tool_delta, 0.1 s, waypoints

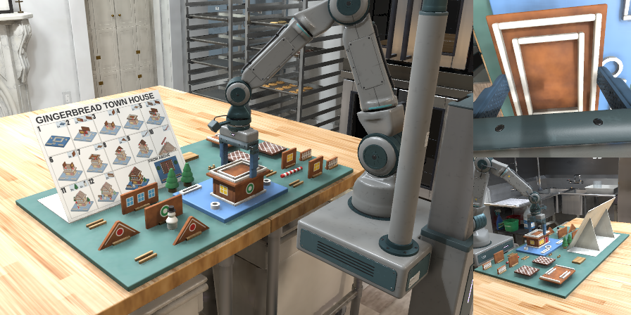R 6 533 1255, 0 100 0, -72 0 70, 103. Base. Camera 1547, 0 37 93, 100 0 0

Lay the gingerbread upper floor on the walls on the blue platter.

R500500503499500500507 B501500500
